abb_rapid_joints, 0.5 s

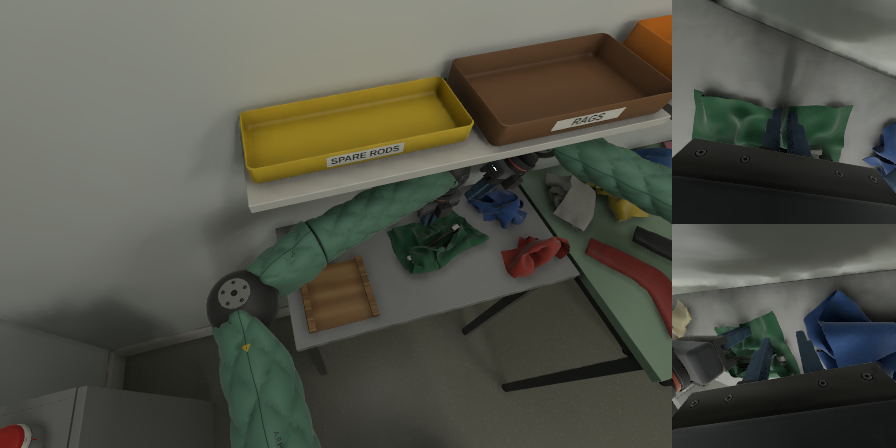R joints 84 52 -79 96 103 -77 33, 839 -242 66, 5 44 -90, 17 -89 -42, 34. L joints 89 15 -90 85 88 -90 78, 820 -112 14, 0 1 -100, 14 -99 -1, 10. Torso joints 450. Base. Camera 417 211 748, 52 -9 -85, -21 -98 -3
T_ROB_R: MoveAbsJ [83.8,51.6,-78.8,95.6,103.2,-76.6,32.8], vmax, fine, tool0;
T_ROB_R: g_MoveTo 34.3;
T_ROB_L: MoveAbsJ [89.1,14.8,-89.8,84.7,88.4,-89.8,77.7], vmax, fine, tool0;
T_ROB_L: g_MoveTo 10.0;
Set_torso [450.5];
Set_base [0.0,0.0,0.0];

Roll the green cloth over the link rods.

T_ROB_L: MoveAbsJ [89.1,14.8,-89.8,84.7,88.4,-89.7,77.8], vmax, fine, tool0;
Set_base [-0.1,0.0,0.0];
